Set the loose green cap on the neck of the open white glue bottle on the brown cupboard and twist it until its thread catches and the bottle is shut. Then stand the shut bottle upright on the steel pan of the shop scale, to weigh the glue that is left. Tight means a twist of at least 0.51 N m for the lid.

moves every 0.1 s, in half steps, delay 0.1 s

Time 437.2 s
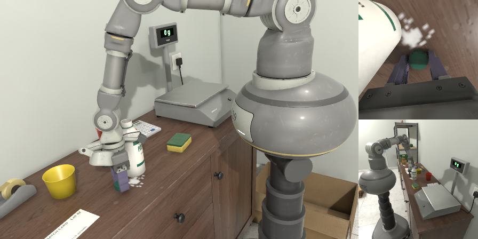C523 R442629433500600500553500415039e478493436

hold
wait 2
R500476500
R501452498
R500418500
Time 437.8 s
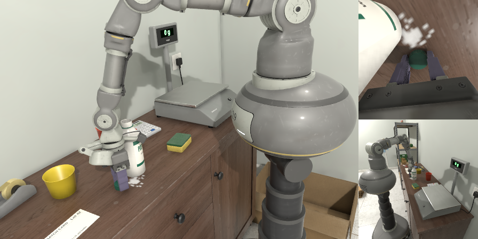C523 R442627433500600500553500415038e478493436

R500398500500498500500
R502388501500484500500
R502386501500468500500
R503386500500456500500
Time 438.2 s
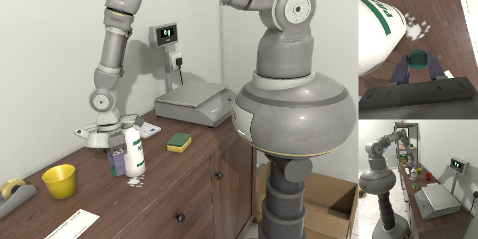C523 R442612433500600500556500417038e481481436

R502384501501450498500
R502382501501448498500
R502382504501446498500
R507384513500446500500
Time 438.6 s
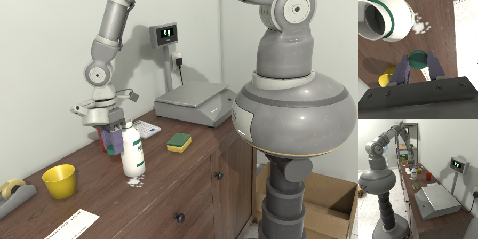C523 R443592433500600500578500437038e489463440

R511390527500446500500
R521402548498446499500
R527416565500446497500
R533440580500446497500
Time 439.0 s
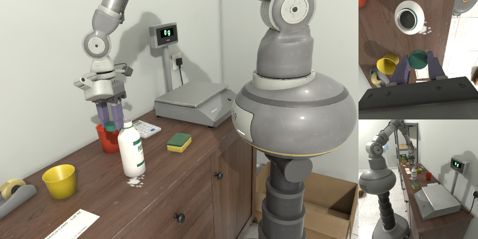C523 R444578437499600500591501459038e495454446

R533460583501446498500
R530480574500446500500
R526490560500442500500
R517496539500420500500
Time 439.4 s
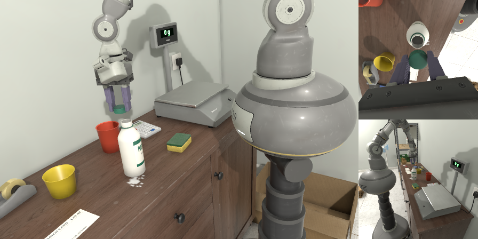C523 R450571450500600500600500491038e503447458

R510500523500394500500
R504500508500372500500e505508545
R500500503500362500500
R500500500500360500500
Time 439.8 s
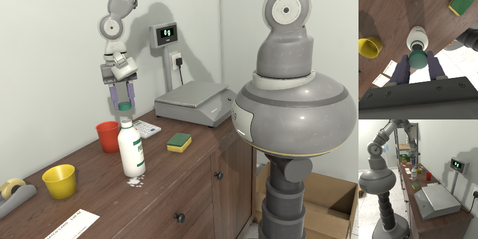C523 R451571453500600500587500550038e504448466

R500498500500366500500
R500498500500400500500
hold
hold
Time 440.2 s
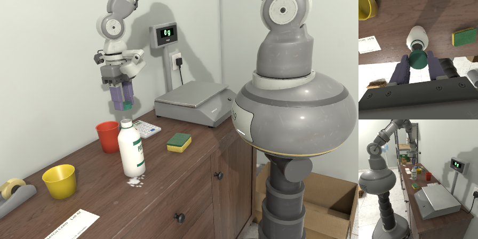C523 R451571453500600500546500589038e504450471

R500500500
R500500500500498500500
hold
hold
R497516500
